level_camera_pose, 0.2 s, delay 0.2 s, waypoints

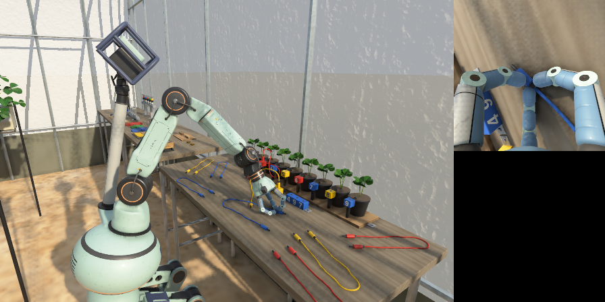R 198 554 963, 49 82 -29, -71 57 41, 12, tips 0 -14 133, 12 7 133, -13 7 132. Base. Camera 561, 0 30 96, 100 1 0
R550638491549582471429557541012t500500500i500500500m500500500 B500500500

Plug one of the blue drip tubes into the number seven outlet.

R550639491549582470429557541007i494496500m502499500
